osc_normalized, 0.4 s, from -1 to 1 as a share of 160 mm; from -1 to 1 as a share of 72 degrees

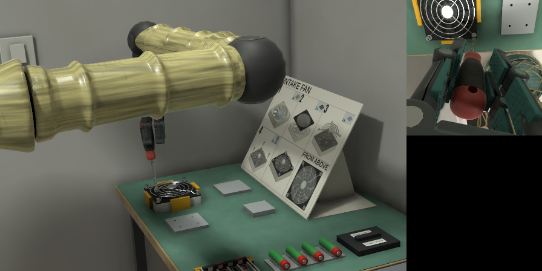R 671 154 205, 0 0 -100, -59 -81 0, 31. Base. Camera -109 -1119 631, 57 78 -28, 80 -60 -6

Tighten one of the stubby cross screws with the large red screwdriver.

[0.001, 0.019, 0.000, -0.001, -0.002, 0.606, 1.00, 0.000, 0.000, 0.000]
